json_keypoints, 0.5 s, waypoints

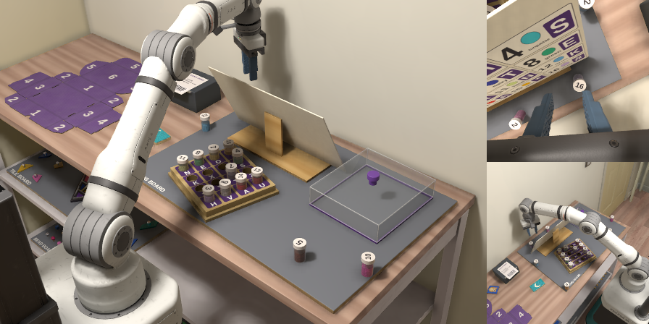R 720 194 189, -1 0 -100, 43 90 -1, 36. Base. Camera -397 -885 996, 57 58 -58, 68 -73 -5
{"arm": {"points": [721.1, 194.6, 308.7, 708.3, 169.1, 188.9, 732.1, 219.2, 188.5]}, "base": [0.0, 0.0, 0.000]}

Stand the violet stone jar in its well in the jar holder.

{"arm": {"points": [757.6, 200.0, 211.2, 743.5, 176.0, 91.3, 770.5, 224.6, 91.2]}, "base": [0.3, 0.0, 0.000]}
